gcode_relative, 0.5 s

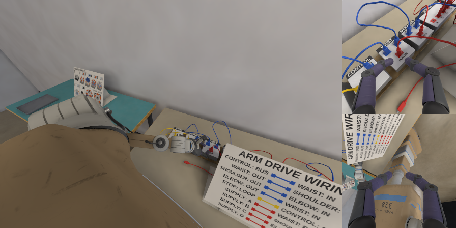R 315 -299 1280, -20 36 -91, -57 -80 -19, 28, tips 0 -23 146, 0 22 146. L 432 195 937, 73 -23 -64, -34 -94 -5, 24, tips 0 21 146, 0 -20 146. Base. Head 50 44. Camera 67 63 1526, 46 56 -69, 77 -64 0

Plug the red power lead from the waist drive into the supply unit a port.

T1 G91 G1 X0.2 Y-0.3 Z-0.1 A0.0 B0.0 C0.0 S28.3
T2 G91 G1 X-15.7 Y2.7 Z7.6 A-0.5 B-1.7 C-1.0 S27.8
T2 M100 (thumb) 0.0 1.4 0.6
T2 M100 (index) 0.0 -2.2 0.1
